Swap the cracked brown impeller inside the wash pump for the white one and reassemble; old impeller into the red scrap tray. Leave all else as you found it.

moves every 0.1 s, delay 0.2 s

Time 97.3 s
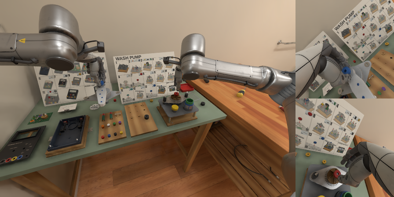C536 R539572377501600500518500598030t515527634i526574635m506574636r489544571e615543321 L449556358500600501508501400017t516467634i526433635m507433635r489453560e373510283

L529508499t500474490
L529509497501501500500t500474490
L528510495t500474490
L527510492t500474490
L526511490500501500500t500474490
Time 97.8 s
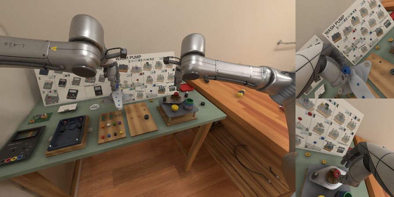C536 R539572377501600500518500598030t515527634i526574635m506574636r489544571e615543321 L463560359500600501507501400017t516467634i526433635m507433635r489453560e383509293

L525512488t500474490e518501514
L523513487t500474490e516501512
L522513484500501500500t500474490
L522513483t500474490
L521513483501501500500t500474490
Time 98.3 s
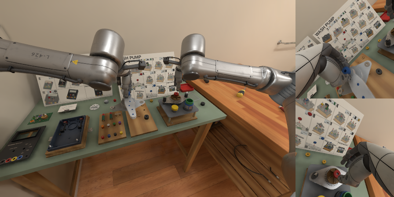C536 R539572377501600500518500598030t515527634i526574635m506574636r489544571e615543321 L477567354500600501505501400017t516467634i526433635m507433635r489453560e392510300

L521515483t500474491
L520516483500501501500t500474491
L519517484t500474490
L518518486t500474490
L515521487t500474490
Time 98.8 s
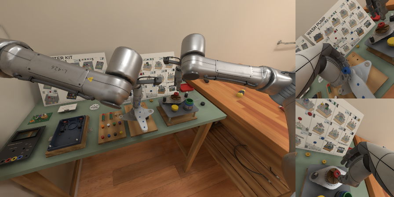C536 R539572377501600500518500598030t515527634i526574635m506574636r489544571e615543321 L487575346499600502504502400017t516467634i526433635m507433635r489453560e401512306

L510524490t500474490e512513510
L505525494t500474490
L502521497t500474491
L500515498t500475491
L499508498t500474490
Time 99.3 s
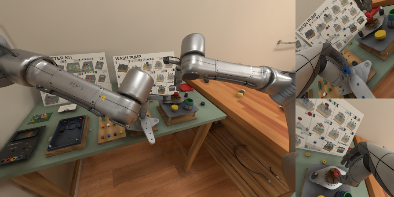C536 R539572377501600500518500598030t515527634i526574635m506574636r489544571e615543321 L494586341498600502504502400017t516467634i526433635m507433635r489453560e408517312

Lt500474490
Lt500474490
Lt500474491
Lt500474491
Lt500474490
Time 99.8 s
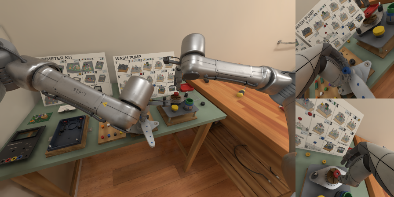C536 R539572377501600500518500598030t515527634i526574635m506574636r489544571e615543321 L494591341498600502504502400017t516467634i526433635m507433635r489453560e408521313

L500498500t500474490
Lt500474490
Lt499474490
Lt499475491
Lt499475491
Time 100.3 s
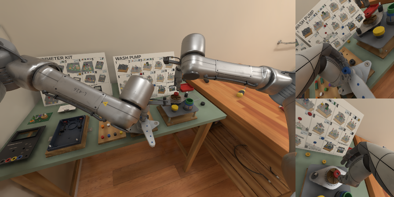C536 R539572377501600500518500598030t515527634i526574635m506574636r489544571e615543321 L495591341498600501504501400017t516467634i526433635m507433635r489453560e409521313

Lt499475491
Lt499474490
L499500499t499474491
L499502499t499475491
L499503499t499475491
L500503499t499474490
L500502498t499474490
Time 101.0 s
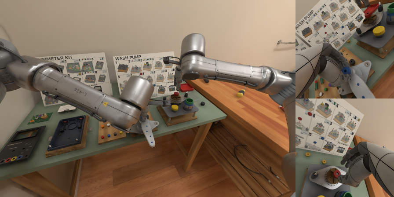C536 R539572377501600500518500598030t515527634i526574635m506574636r489544571e615543321 L495591341498600502504502400017t516467634i526433635m507433635r489453560e409521314

L499501498t499474490
L499500499t499475491
L499500499t499475491
Lt499475491
Lt499475491
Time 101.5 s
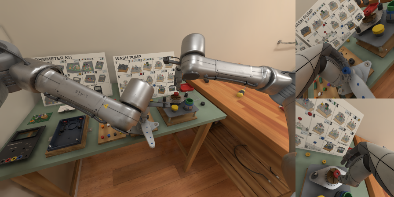C536 R539572377501600500518500598030t515527634i526574635m506574636r489544571e615543321 L495593341498600501504502400017t516467634i526433635m507433635r489453560e409522314

Lt499475491
Lt499475491
Lt499475491m499515493
Lt499487496i499507498m500508497
Lt500501500i500500501m501500500
L499500499i500499500m500499500
Lm500499500
Lt500500499i500499499
Lt500501500m500499500
L499493499t499504500i500495500m500495500
L499481499t499508500i499491500m500491499r500502505
L492475497500497500500t499506500i499493500m500493500
L479478494500492499500t500502500i499497500m500497500r500501506e486483488
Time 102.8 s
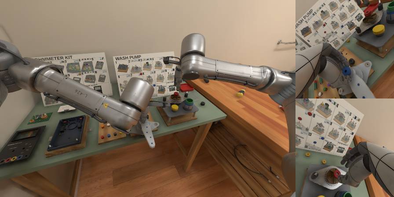C536 R539572377501600500518500598030t515527634i526574635m506574636r489544571e615543320 L495591341498600501504502400027t515471634i526428635m506428635r489453560e409522314

L468486492500487499500r500501506
L463494491499484499500r500501505
L466499491499485499500r500501504
L472501493499489500500
L481501495499494500500
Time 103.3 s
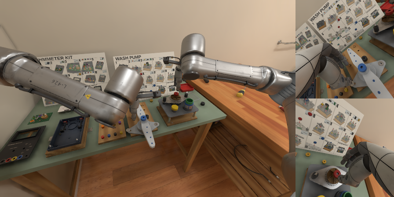C536 R539572377500600500518500598030t515527634i526574635m506574636r489544571e615543321 L482584339500600501522501402035t514475634i525423635m507423635r489456570e401515308

hold
L497500499
hold
hold
Lt500498500i501496501m500499500
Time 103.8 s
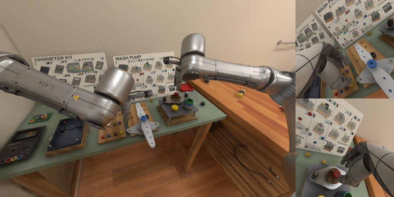C536 R539572378501600500518500598030t515527634i526574635m506574636r489544571e615543321 L476584337501600500529500404035t514475634i525423635m507423635r489456571e396515305

L499499498t502485500i502476500m500485503r500501507
Lt508457493i503450491m500456502r498491536
Lt513435477i502439477m499437491r495446557
Lt513440470i501450472m498436477r492399533
Lt509462474i500474480m498462480r493400494
Lt504484486i500489489m499484488r498442475
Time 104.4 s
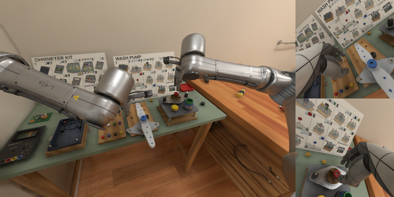C536 R539572377501600500518500598030t515527634i526574635m506574636r489544571e615543321 L476584337500600500529500404042t521435628i528374627m506379637r487445612e396515305

Lt501496496i499500500m500498498
Lt499506502i493523519m499524514r501505505
Lt497521499i489560532m499575515r502547523
Lt494540490i492587523m501603478r506595505
Lt494545484i498575507m503579448r507595462
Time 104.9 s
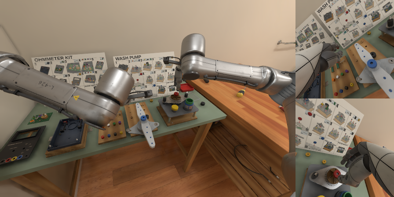C536 R539572377501600500518500598030t515527634i526574635m506574636r489544571e615543321 L476584337500600500529500404032t530399604i526353613m505348622r481347609e396515305

Lt497530484i501541498r506558446
Li501516497m501505479r502516464
Lt500504495m500500494
Lt500502496i500504499r500500494
L500504499r500499495
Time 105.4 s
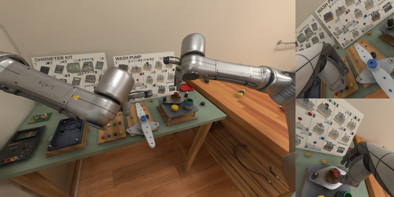C536 R539572377501600500518500598030t515527634i526574635m506574636r489544571e615543321 L476584337500600500529500404000t523450591i518444636m507453583r489457578e396515305

L500514498i500502499
L501523498t500501499e504515508
L501529498
L501530498i500501500
L501527497i500502500
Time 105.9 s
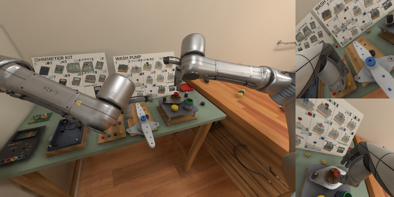C536 R539572378501600500518500598030t515527634i526574635m506574636r489544571e615543321 L476590337500600500530500404000t523452587i519449634m506453580r489456571e396519307

L500521497i500501500
L500515498i500499500
L500509499
L500504499
Li500498501
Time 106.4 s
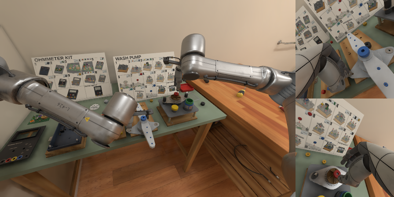C536 R539572377501600500518500598030t515527634i526574635m506574636r489544571e615543321 L477602336500600500529500404000t522453587i519449634m506453580r489456571e398528311

hold
hold
L498502500
L497505501
L498506500
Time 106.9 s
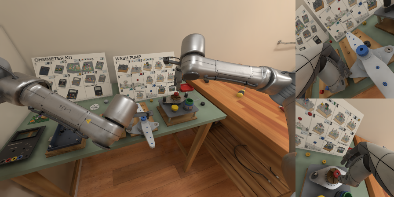C536 R539572377501600500518500598030t515527634i526574635m506574636r489544571e615543321 L477603336500600500529500404000t522453587i519449634m506453580r489456571e398529311

L499505500
L500503499
L499502499
L499501498
L499501499
